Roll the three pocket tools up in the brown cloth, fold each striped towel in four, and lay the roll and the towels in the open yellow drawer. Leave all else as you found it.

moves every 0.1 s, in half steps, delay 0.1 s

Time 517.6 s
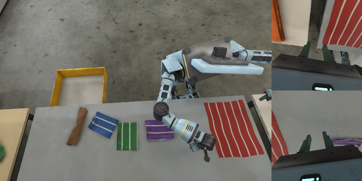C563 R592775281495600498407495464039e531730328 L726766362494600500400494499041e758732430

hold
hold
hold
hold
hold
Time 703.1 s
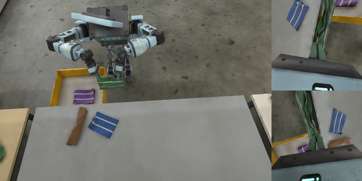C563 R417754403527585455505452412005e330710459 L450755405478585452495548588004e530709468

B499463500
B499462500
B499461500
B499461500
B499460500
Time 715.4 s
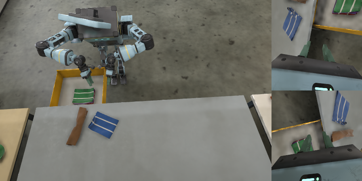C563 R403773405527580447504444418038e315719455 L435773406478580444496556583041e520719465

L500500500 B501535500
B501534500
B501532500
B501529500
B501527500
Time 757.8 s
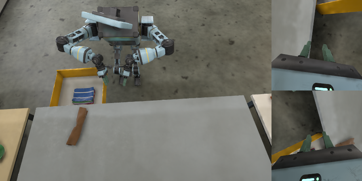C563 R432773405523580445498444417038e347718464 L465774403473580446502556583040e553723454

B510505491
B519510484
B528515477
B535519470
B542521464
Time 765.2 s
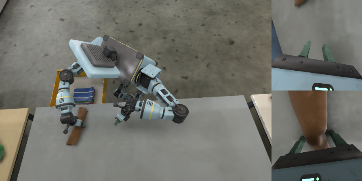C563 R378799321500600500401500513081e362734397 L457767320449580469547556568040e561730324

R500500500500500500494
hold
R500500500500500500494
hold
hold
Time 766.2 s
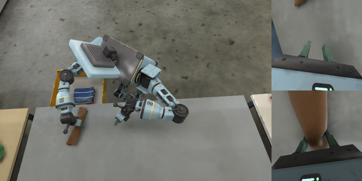C563 R378799321500600500401500513057e362734397 L457767320449580469547556568040e561730324

hold
hold
hold
R500500500500500500494
hold
R500500500500500500494
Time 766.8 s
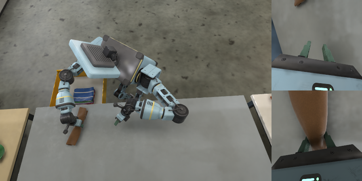C563 R378799321500600500401500513045e362734397 L457767320449580469547556568040e561730324

hold
R500500500500500500494
hold
R500500500500500500494
hold
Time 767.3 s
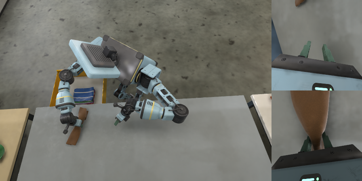C563 R378799321500600500401500513029e362734397 L457767320449580469547556568040e561730324

R500500500500500500494
hold
R500500500500500500494
hold
hold
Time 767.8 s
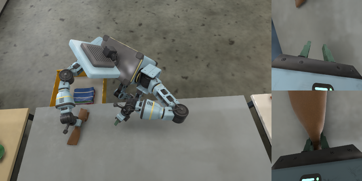C563 R378799321500600500401500513022e362734397 L457767320449580469547556568040e561730324

hold
R500502500500500500494
hold
hold
hold
hold
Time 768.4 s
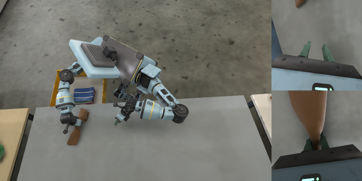C563 R378799321500600500401500513021e362734397 L457767320449580469547556568040e561730324

hold
R500498500
R500494500
R500490500
R499488498
R502486499500500500504
R502484499
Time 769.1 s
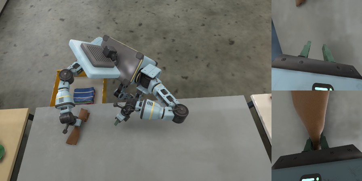C563 R378797321500600500401500513021e362733397 L457767320449580469547556568040e561730324

R500480500
R500476500
R500472500
R500468500
R500468500
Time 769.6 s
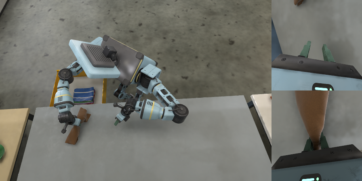C563 R378791321500600500401500513020e362730397 L457767320449580469547556568040e561730324

R500470500
R500472500
R500476500e504482502
R500486500
hold
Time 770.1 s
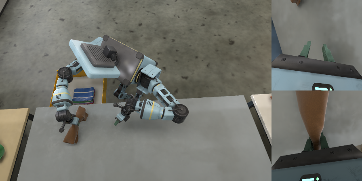C563 R378784321500600500401500513020e363727397 L457767320449580469547556568040e561730324

hold
hold
hold
hold
hold
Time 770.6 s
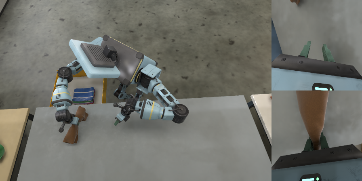C563 R378784321500600500401500513020e363727397 L457767320449580469547556568040e561730324

hold
R499498503
R493496519500506500500
R484492538500514500500
R476490555499516498500
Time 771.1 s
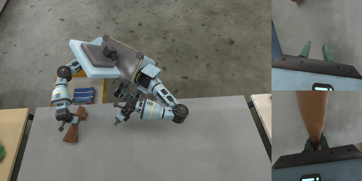C563 R376784325500600500402500518020e359726401 L457767320449580469547556568040e561730324

R474488564499516498500
R473488569500516500500e448478561
R474490571502516499500e453478565
R474494571502518499500e457486563
R474496568502518499500e461488562
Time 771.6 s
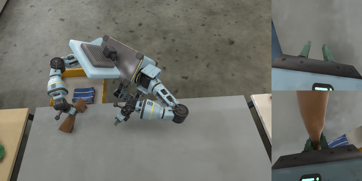C563 R368781343500600500406500533020e345721418 L457767320449580469547556568040e561731324

R476496567500518500500
R478500566500520500500
R477500564500520500500
R477500564502520499500
R478500566502520499500
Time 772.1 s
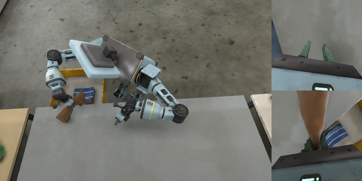C563 R362781361500600499413500550020e336720435 L457767320449580469547556568040e561730324

R479500568502520499500
R480500567500520500500e484496564
R479500565501520502500
R479498565500520500500
R480500567502520499500
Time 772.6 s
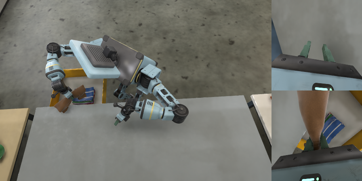C563 R356781379500600499424500565020e331721453 L457767320449580469547556568040e561731324

R482502566502520499500
R485502566502520499500
R485500566500520500500
R484500564501522502500e498528568
R485502566503522501500
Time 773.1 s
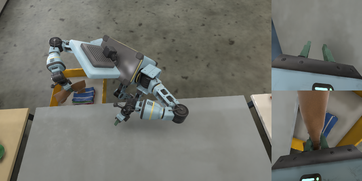C563 R351782397500600499439500579020e329726472 L457767320449580469547556568040e561731324

R488504567502522499500
R487504565500524500500
R488506567500524500500
R488508567500524500500
R489508566502524499500
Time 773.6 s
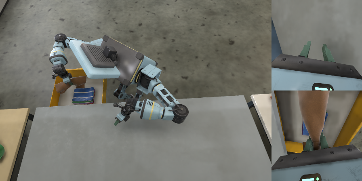C563 R347784415500600499457501590020e332735492 L457767320449580469547556568040e561731324

R490510563502524499500
R492510562501522502500
R494510558501522502500
R495512555502522499500
R496516554502520499500
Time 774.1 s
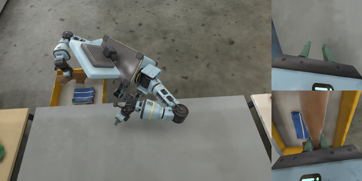C563 R344787431500600500478500597020e340744508 L457767320449580469547556568040e561731324

R498520553500516500500
R497522552501514502500e537518552
R498524549501514502500
R499524543502512499500
R500520533500512500500
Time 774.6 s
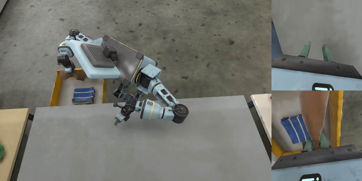C563 R344793444500600500491500600020e350749521 L457767320449580469547556568040e561731324

R500510519
hold
hold
hold
R500500500
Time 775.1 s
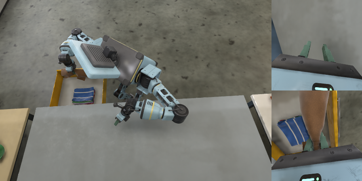C563 R344794446500600500495500600020e353750523 L457767320449580469547556568040e561731324

hold
hold
hold
hold
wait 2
R499522506507500500500
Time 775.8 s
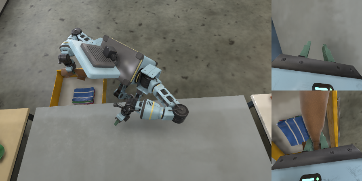C563 R344794447500600500495500600020e353750523 L457767320449580469547556568040e561731324

R500546512512500500500
R501562516513500501500
R499566517513500501500
R500564514513500501500
R500560512513500501500e486500485
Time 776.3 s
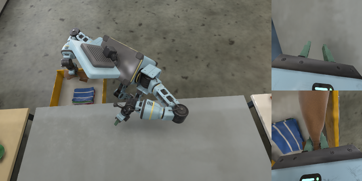C563 R343810450500599511495489599020e350748521 L457767320449580469547556568040e561731324

R499554510510500501500
R498548508508500502500
R501546509508500502500
R500542507507500500500
R500538504507500500500
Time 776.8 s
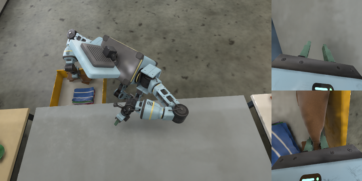C563 R343824452499598519495481598020e346747516 L457767320449580469547556568040e561730324

R500532500506500501500
R500528493
R499526487
R499522484
R501518483
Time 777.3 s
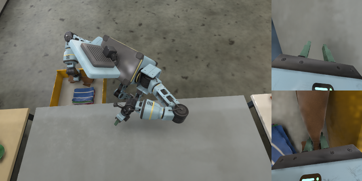C563 R343832450499598522495478598020e341747509 L457767320449580469547556568040e561730324

R501514483
R499514484
R500512486
R500512486498500501500
R500510488
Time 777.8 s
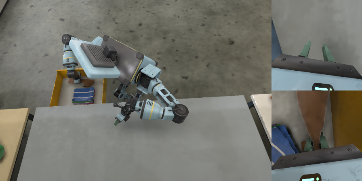C563 R344836445499598521495479598020e337747503 L457767320449580469547556568040e561730324

R499506491497500499500
R501502494
R501500497
hold
hold
hold
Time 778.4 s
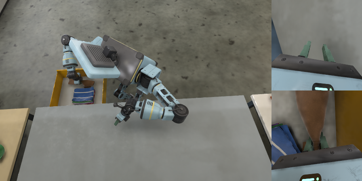C563 R344837444499598520495480598020e336747502 L457767320449580469547556568040e561730324

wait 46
R500502500
R499508498498500501500
R501510497
R500512496496500500500
R500510496
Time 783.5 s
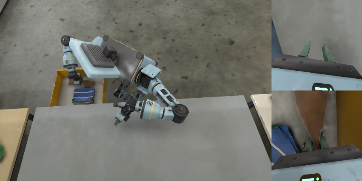C563 R344839443499598518495482598020e336747501 L457767320449580469547556568040e561730324

R501508497
hold
R500502500
hold
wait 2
R501502502497500499508
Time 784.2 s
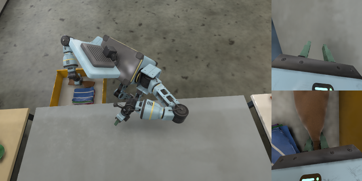C563 R344840443499598517495483598020e336747501 L457767320449580469547556568040e561730324

R501502502496500500518
R501500502496500500500
R500498500496500500514
hold
R498500501497500499510
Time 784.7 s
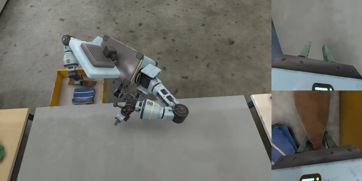C563 R344840443499599514495486599049e337747503 L457767320449580469547556568040e561730324

R498500501494500499500
R498498501496500500511
R501498502497500499500
R501496502497500499500
R500492500496500500500
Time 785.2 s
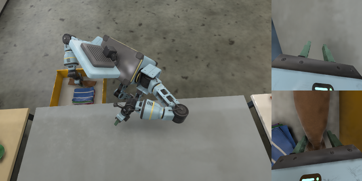C563 R344840444499599511495489599070e339747506 L457767320449580469547556568040e561730324

R500484500496500500504
R502474499494500499500
R502466499
R500458500496500500500
R500452500494500499503
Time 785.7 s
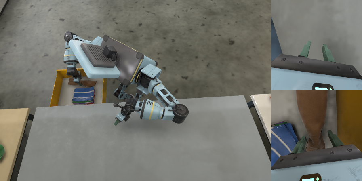C563 R344832444499600506495494600074e343747512 L457767320449580469547556568040e561730324

R500440500494500499500
R500426500
R501414502497500499500
R500406500494500499503e525506529
R500410500494500499500e520510521
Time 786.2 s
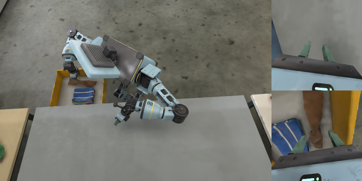C563 R344811444500600502495498600080e350747521 L457767320449580469547556568040e561730324

R500426500496500498500e511510510
R500458500e503500505
R500486500500500500500e501500502
hold
hold
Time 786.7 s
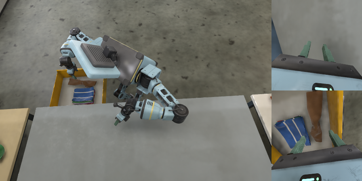C563 R344801445500600500494500600080e351748522 L457767320449580469547556568040e561730324

hold
hold
R500480488500500500506 L500500500500500500514
R499458479500500500512 L500500500500500500528
R498442471
R498434466499500498506 L500500500500500500519
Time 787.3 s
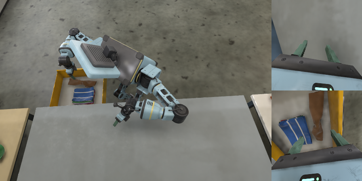C563 R344793441500600500495500600092e348746518 L457767320449580469547556568068e561730324

R500426462
R500424462500500500506 L500500500500500500514
R498426463
R498430466500500500506 L500500500500500500515
R500440469
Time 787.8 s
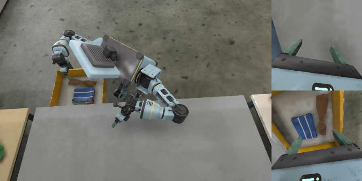C563 R343773431500600500495500600110e339741506 L457767320449580469547556568109e561730324

R500452477
R499472487
hold
hold
hold
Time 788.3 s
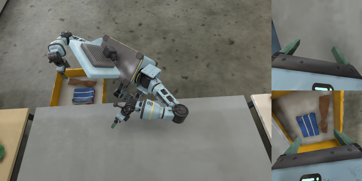C563 R343767428500600500495500600110e336738502 L457767320449580469547556568110e561730324

hold
hold
hold
hold
hold
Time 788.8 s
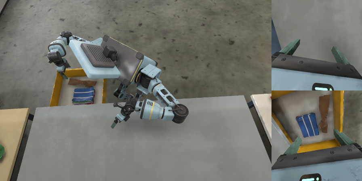C563 R343767428500600500495500600110e336738502 L457767320449580469547556568110e561730324

hold
hold
hold
hold
hold
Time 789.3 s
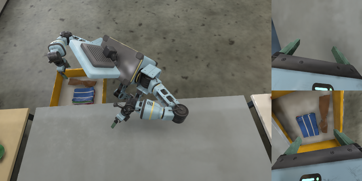C563 R343767428500600500495500600110e336738502 L457767320449580469547556568110e561730324

done
